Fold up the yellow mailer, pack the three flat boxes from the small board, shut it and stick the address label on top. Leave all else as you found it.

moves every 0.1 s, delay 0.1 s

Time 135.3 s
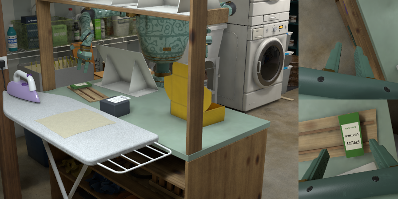C518 R394672907483598489442500582079e396591981 L583646899506589455401500486026e632581972

hold
hold
hold
hold
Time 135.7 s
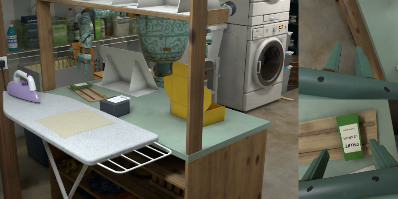C518 R393674908483598488442500582079e397592981 L583646899506589455401500486026e632581972

R500506500500501500497
R500514501500502500495
R500522502
R500528502500501500500
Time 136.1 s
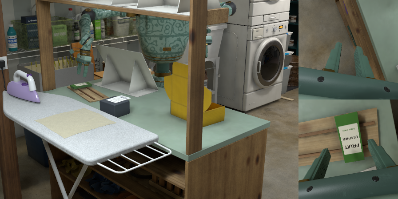C518 R393679908483598489444500583074e397593980 L583646899506589455401500486026e632581972

R500529503500502500500
R499525502499502500497
R500519502
R500513502500500500496
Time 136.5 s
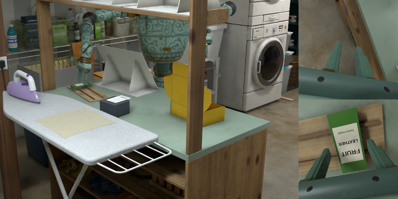C518 R393691909483598489446500584071e400598977 L583646899506589455401500486026e632581972

R500507501
R500503500
hold
hold
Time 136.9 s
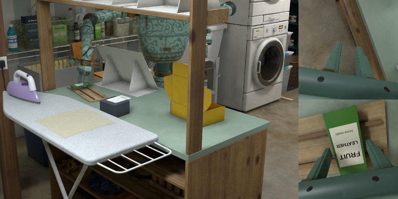C518 R393694909483598489446500584067e401600976 L583646899506589455401500486026e632581972

R500499500500500500483
hold
hold
hold
R501499501499500500493
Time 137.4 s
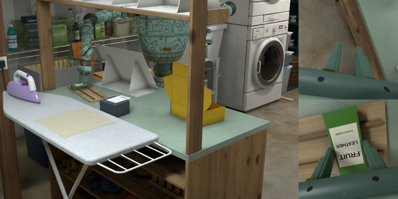C518 R393694909483598489446500584056e401600975 L583646899506589455401500486026e632581972

R501499501499500500504
hold
hold
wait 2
R500489500
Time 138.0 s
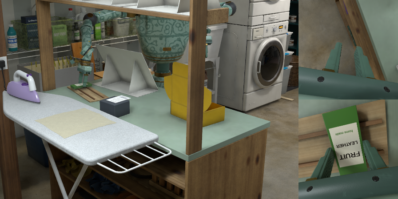C518 R393694909483598488446500584056e401600976 L583646899506589455401500486026e632581972

R500477500
R500463501
R501452500
R506444497501499500500
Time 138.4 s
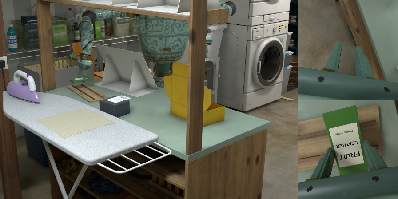C518 R393681909483598488445501584056e398595979 L583646899506589455401500486026e632581972

R512442492501497500500
R520455486501497500500
R526472482501497500500e507493484
R525485483500497500500
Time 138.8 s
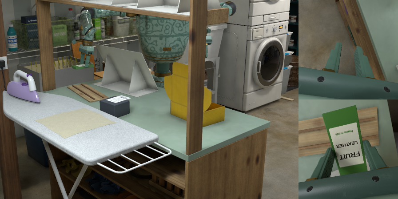C518 R400660904483598488442500582056e396589982 L583646899506589455401500486026e631581972

R518491488500498500500
R509496495500499500500
hold
R500499500
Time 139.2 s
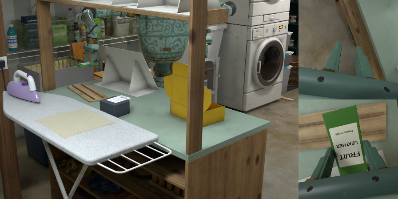C518 R406657900483598488440500580056e399588976 L583646899506589455401500486026e632581972

hold
hold
B501501500
B502501500
R501499500 B504502500
